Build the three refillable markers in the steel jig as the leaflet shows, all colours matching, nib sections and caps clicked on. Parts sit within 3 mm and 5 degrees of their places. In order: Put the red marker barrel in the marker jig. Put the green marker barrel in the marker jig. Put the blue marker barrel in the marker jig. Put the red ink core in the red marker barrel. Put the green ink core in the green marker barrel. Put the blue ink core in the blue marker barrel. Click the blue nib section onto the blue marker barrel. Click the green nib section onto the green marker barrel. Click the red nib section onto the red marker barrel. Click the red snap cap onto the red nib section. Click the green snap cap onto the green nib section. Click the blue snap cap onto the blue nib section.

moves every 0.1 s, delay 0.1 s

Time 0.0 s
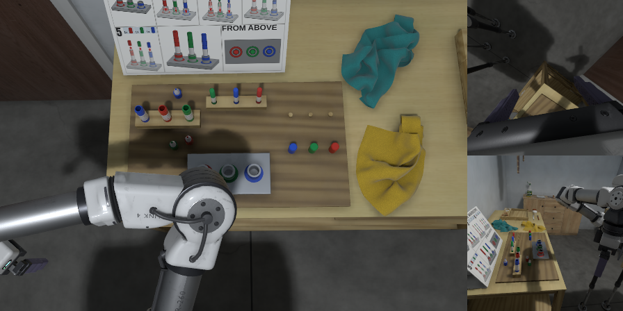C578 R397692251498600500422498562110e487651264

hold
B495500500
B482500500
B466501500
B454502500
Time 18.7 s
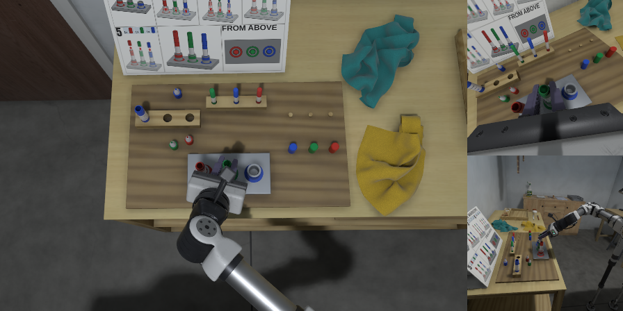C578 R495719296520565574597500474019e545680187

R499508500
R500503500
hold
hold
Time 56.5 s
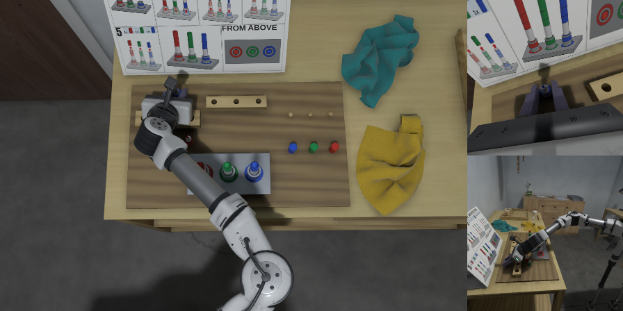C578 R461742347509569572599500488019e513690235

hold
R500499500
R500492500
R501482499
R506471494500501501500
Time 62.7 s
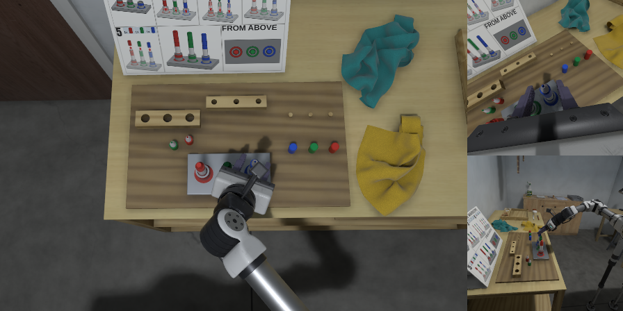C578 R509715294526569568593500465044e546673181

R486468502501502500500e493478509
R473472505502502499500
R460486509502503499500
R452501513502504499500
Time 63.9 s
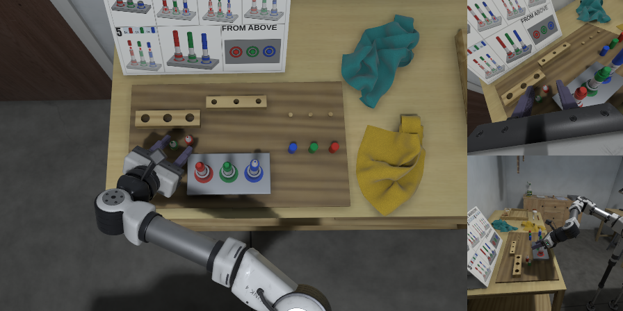C578 R465719305538562569588500452044e522668224

R485526503501502499500
R494516501
R498507500
R500502500
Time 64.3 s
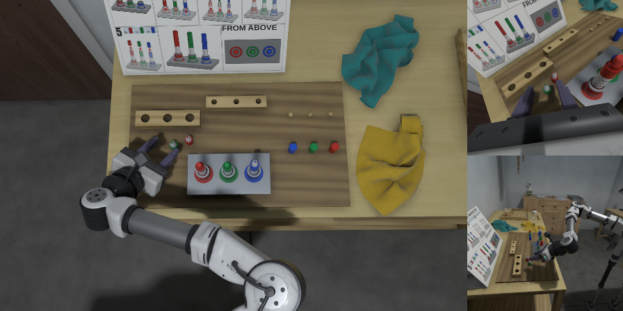C578 R458730308541560569586500449044e515675232

hold
hold
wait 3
R501505502
R502511504
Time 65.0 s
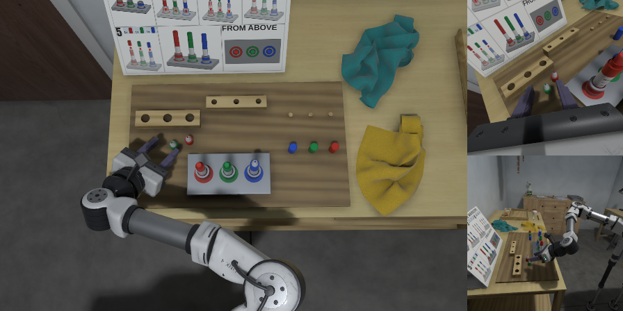C578 R458730308540560569586500449044e515675232

R503517507
R504519508500500501500
R504519508
R505517507
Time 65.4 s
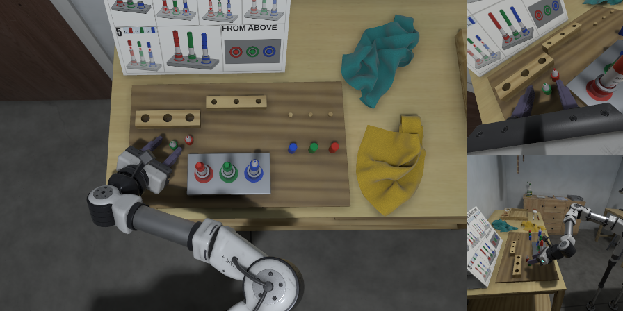C578 R459736310540560569586500449044e515679233

R503513506
R502509504
R501505502
hold
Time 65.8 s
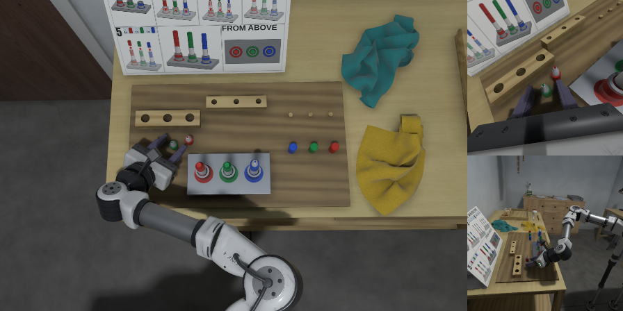C578 R460742313540560569586501449044e515682233

hold
hold
R500500500500500500460
R500500500500500500460
R500500500500500500460
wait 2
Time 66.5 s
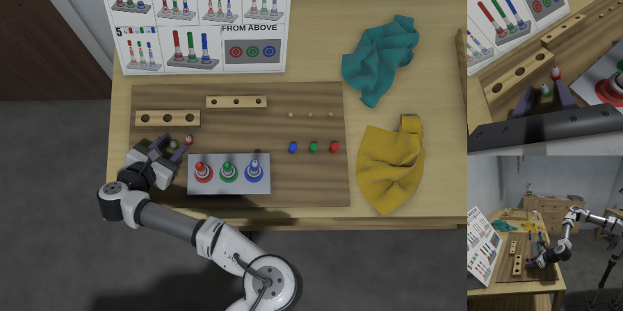C578 R461742313540560569586501449040e515682233

R500500500500500500467
hold
hold
R500496500
R500488500
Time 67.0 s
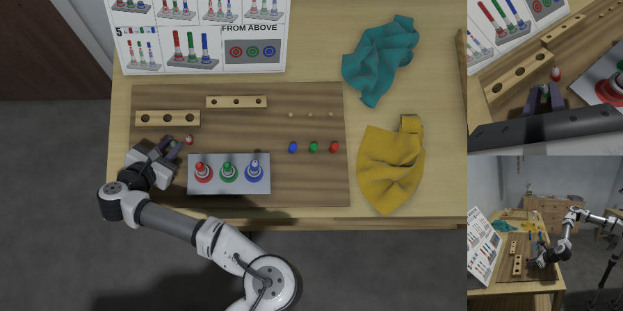C578 R461742313540560569586501449019e515682233

R501479500e502485497
R501472499499499500500
R506466497500498500500
R516462493500496500500
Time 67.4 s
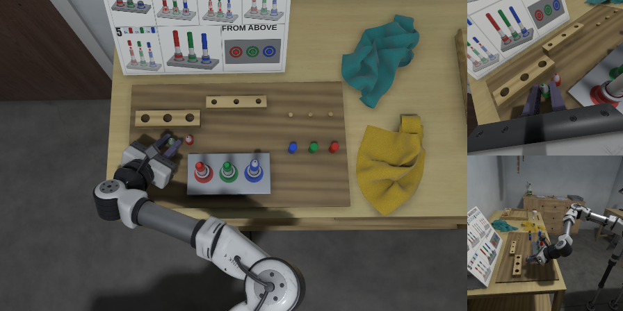C578 R461735313539561569587501450019e515677232

R525461488500493500500
R532464484500491500500
R536469481500490500500
R540473479500490500500
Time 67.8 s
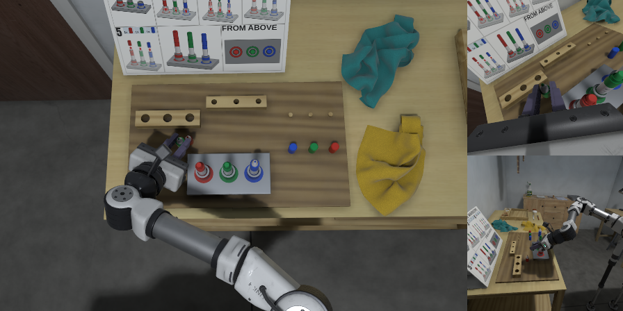C578 R470719308533561572591500458019e526668219

R541478478500491500500e531488439
R541483479500492500500e525491440
R534491482500494500500
R525499487500496500500
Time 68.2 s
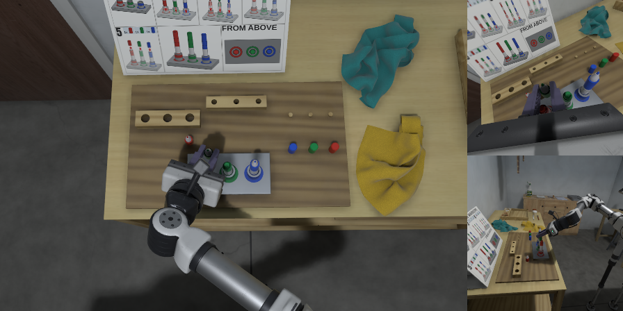C578 R487709299523560576596500471019e540663194

R514502493
R506502497
R502501499
hold
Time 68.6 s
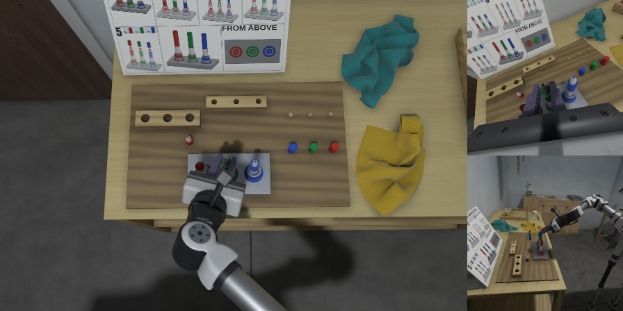C578 R494709295521560577597500474019e543664184

hold
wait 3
R500503500
R499506500
R499509500
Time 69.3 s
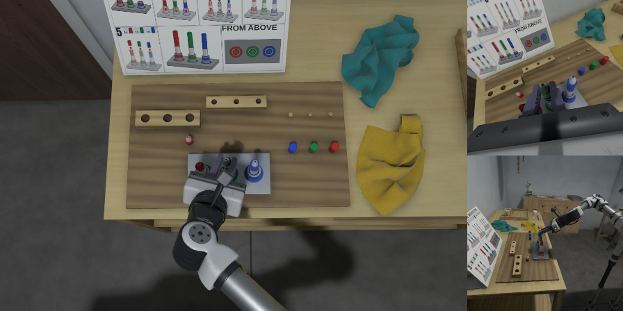C578 R494710295521560577597500474019e543664184

R500512500
R500512500
R499510500
R500508500
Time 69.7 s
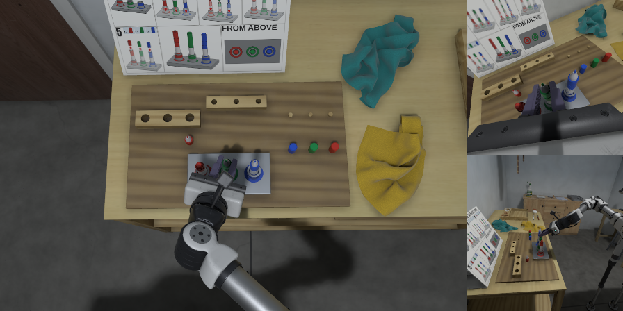C578 R494714295521560577597500474019e544667185

R500508500
R500510500499500501500
R500513500498500501500
hold
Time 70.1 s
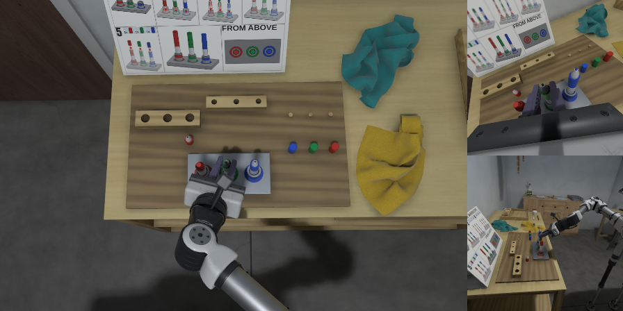C578 R494715295521559578597500474019e544669185

R500513501497500501500
hold
hold
R500507500e499498501
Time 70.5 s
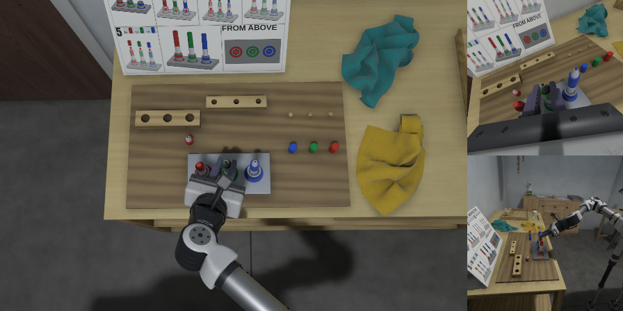C578 R494716295521559578597500474019e544669185

R500502500498500501500e499494499
R500497500
R500493500
R500493500500500500500
